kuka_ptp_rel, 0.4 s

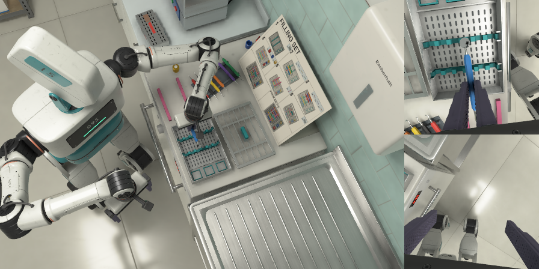R joints 128 24 -99 87 -56 98 -117, 430 -92 236, 0 0 -100, 0 -100 0, 128. L joints 76 60 -59 122 99 -116 38, 342 279 78, -11 6 -99, -42 -91 -1, 11. Torso joints 290. Base. Camera 746 -164 1576, -22 28 -93, 73 68 3

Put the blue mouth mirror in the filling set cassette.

R: PTP_REL {A1 0.02, A2 -0.05, A3 0.00, A4 -0.03, A5 0.02, A6 0.01, A7 0.01}
L: PTP_REL {A1 9.54, A2 -9.53, A3 -14.21, A4 -4.71, A5 0.56, A6 6.00, A7 2.69}
L: GRIP(0.0)
